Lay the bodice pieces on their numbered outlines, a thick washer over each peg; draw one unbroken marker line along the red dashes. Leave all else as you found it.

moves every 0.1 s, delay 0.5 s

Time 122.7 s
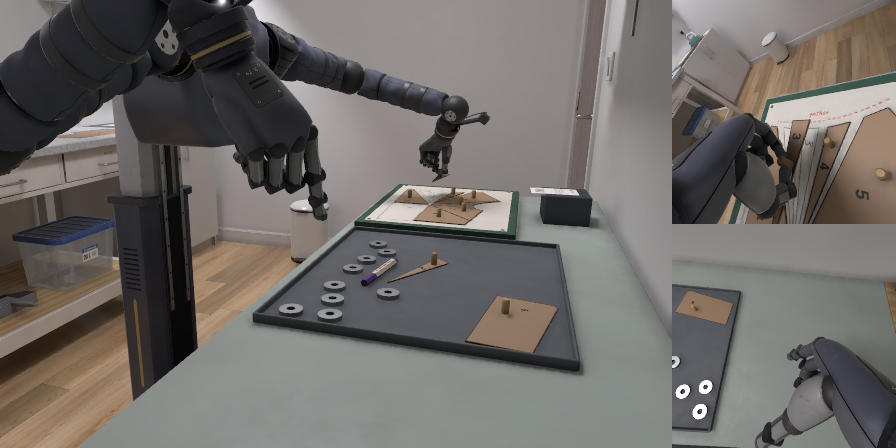C515 R483530398493584554574541447072t515488623i515606624m506544575r490540566l479539560e402518409 L574574657500600500531500405002t517467606i518443608m506456571r490460563l478460558e508504656

hold
hold
L500504499502501501500
L500507498504501503500
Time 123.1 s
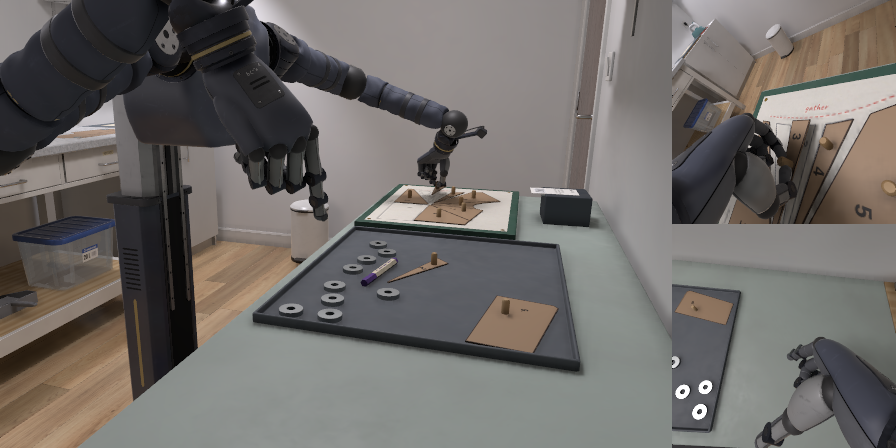C515 R483530398493584554574541447072t515488623i515606624m506544575r490540566l479539560e402518409 L574584658500600500533500406002t517467606i518443608m506456571r490460563l478460558e509508654

L501507498503501502500
L501505499
hold
hold
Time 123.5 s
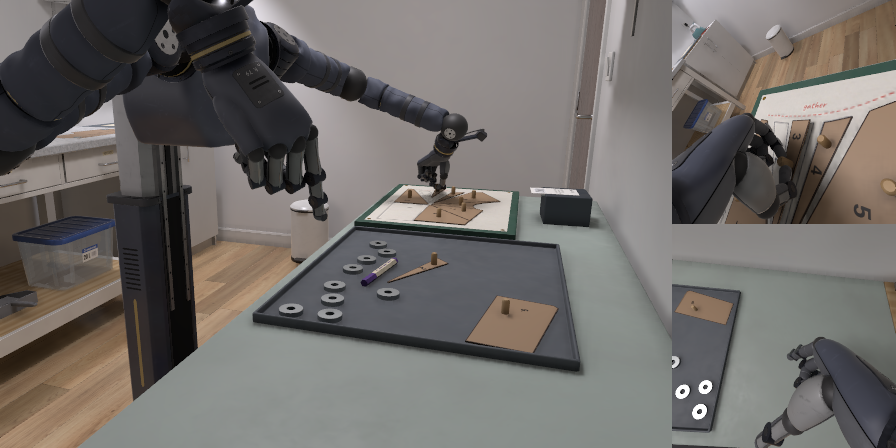C515 R483530398493584554574541447072t515488623i515606624m506544575r490540566l479539560e402518409 L574585658500600501532501405002t517467606i518443608m506456571r490460563l478460558e510509653

hold
L500500500
Lt501500500
Lt501500500i500501500
